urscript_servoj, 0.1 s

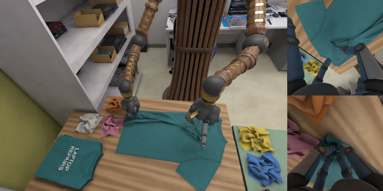R joints 48 33 -62 68 29 -85 -87, 696 -387 815, 0 -1 -100, -8 100 -1, 1, tips 0 -12 181, 11 1 181, 0 10 182, -14 2 181. L joints 11 48 -52 65 36 -97 129, 792 61 989, 0 0 -100, 8 -100 1, 50, tips 0 34 179, 146 0 158, 0 -35 179, -146 0 157. Torso joints 554. Base. Camera 1244 -49 1699, -62 -26 -74, -26 96 -11
servoj([0.8459, 0.5829, -1.0854, 1.1863, 0.5029, -1.4884, -1.5269]) # right
rq_move(253) # right
set_thumb([0.000, -0.012, 0.181]) # right
set_index([0.011, 0.001, 0.181]) # right
set_middle([0.000, 0.010, 0.182]) # right
set_ring([-0.014, 0.002, 0.181]) # right
servoj([0.1979, 0.8401, -0.9027, 1.1344, 0.6306, -1.6963, 2.2539]) # left
rq_move(190) # left
set_thumb([0.000, 0.034, 0.179]) # left
set_index([0.146, 0.000, 0.158]) # left
set_middle([0.000, -0.035, 0.179]) # left
set_ring([-0.146, 0.000, 0.157]) # left
set_torso([0.554])
set_base([0.000, 0.000, 0.0000])

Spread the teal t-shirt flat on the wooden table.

servoj([0.8821, 0.5707, -1.0914, 1.2589, 0.4931, -1.5426, -1.5225]) # right
rq_move(255) # right
set_thumb([0.000, 0.006, 0.171]) # right
set_index([-0.012, 0.000, 0.166]) # right
set_middle([0.000, -0.014, 0.167]) # right
set_ring([0.011, 0.000, 0.167]) # right
servoj([0.1985, 0.8396, -0.9028, 1.1362, 0.6303, -1.6971, 2.2544]) # left
set_thumb([0.000, 0.035, 0.179]) # left
set_index([0.145, 0.000, 0.157]) # left
